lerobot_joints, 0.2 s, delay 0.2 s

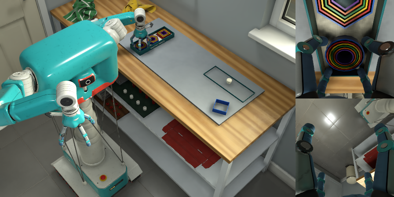R joints 108 66 -70 96 -64 106 148, 431 -241 387, 0 0 -100, 0 100 0, 126, tips 0 -73 123, 72 0 123, 0 72 123, -72 0 123. L joints -62 9 68 129 -116 102 -9, -109 547 49, 0 -1 -100, 74 67 0, 81, tips 0 48 123, 47 0 123, 0 -47 123, -47 0 123. Torso joints 415. Base. Camera 1206 -560 1459, -50 44 -75, 67 74 -2
{"right_j1.pos": 108.3, "right_j2.pos": 66.4, "right_j3.pos": -70.5, "right_j4.pos": 96.2, "right_j5.pos": -63.6, "right_j6.pos": 105.5, "right_j7.pos": 147.9, "right_grip.pos": 100, "right_thumb_x.pos": 0.0, "right_thumb_y.pos": -72.6, "right_thumb_z.pos": 123.2, "right_index_x.pos": 72.4, "right_index_y.pos": 0.0, "right_index_z.pos": 123.3, "right_middle_x.pos": 0.0, "right_middle_y.pos": 72.4, "right_middle_z.pos": 123.3, "right_ring_x.pos": -72.4, "right_ring_y.pos": 0.0, "right_ring_z.pos": 123.3, "left_j1.pos": -61.7, "left_j2.pos": 8.9, "left_j3.pos": 67.7, "left_j4.pos": 129.3, "left_j5.pos": -115.6, "left_j6.pos": 102.0, "left_j7.pos": -9.2, "left_grip.pos": 64, "left_thumb_x.pos": 0.0, "left_thumb_y.pos": 47.5, "left_thumb_z.pos": 123.1, "left_index_x.pos": 47.4, "left_index_y.pos": 0.0, "left_index_z.pos": 123.2, "left_middle_x.pos": 0.0, "left_middle_y.pos": -46.7, "left_middle_z.pos": 123.1, "left_ring_x.pos": -47.1, "left_ring_y.pos": 0.0, "left_ring_z.pos": 123.2, "t1.pos": 415.2, "forward.pos": 0.0, "left.pos": 0.0, "turn_left.pos": 0.0}

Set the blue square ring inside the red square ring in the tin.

{"right_j1.pos": 108.3, "right_j2.pos": 66.3, "right_j3.pos": -70.5, "right_j4.pos": 96.2, "right_j5.pos": -63.6, "right_j6.pos": 105.5, "right_j7.pos": 147.8, "right_grip.pos": 100, "right_thumb_x.pos": 0.0, "right_thumb_y.pos": -72.5, "right_thumb_z.pos": 123.2, "right_index_x.pos": 72.3, "right_index_y.pos": 0.0, "right_index_z.pos": 123.3, "right_middle_x.pos": 0.0, "right_middle_y.pos": 72.3, "right_middle_z.pos": 123.3, "right_ring_x.pos": -72.3, "right_ring_y.pos": 0.0, "right_ring_z.pos": 123.3, "left_j1.pos": -58.7, "left_j2.pos": 17.7, "left_j3.pos": 67.8, "left_j4.pos": 132.9, "left_j5.pos": -112.3, "left_j6.pos": 106.8, "left_j7.pos": 1.0, "left_grip.pos": 66, "left_thumb_x.pos": 0.0, "left_thumb_y.pos": 48.0, "left_thumb_z.pos": 123.0, "left_index_x.pos": 49.1, "left_index_y.pos": 0.0, "left_index_z.pos": 123.2, "left_middle_x.pos": 0.0, "left_middle_y.pos": -49.3, "left_middle_z.pos": 123.1, "left_ring_x.pos": -48.8, "left_ring_y.pos": 0.0, "left_ring_z.pos": 123.2, "t1.pos": 415.2, "forward.pos": 0.0, "left.pos": 0.0, "turn_left.pos": 0.0}
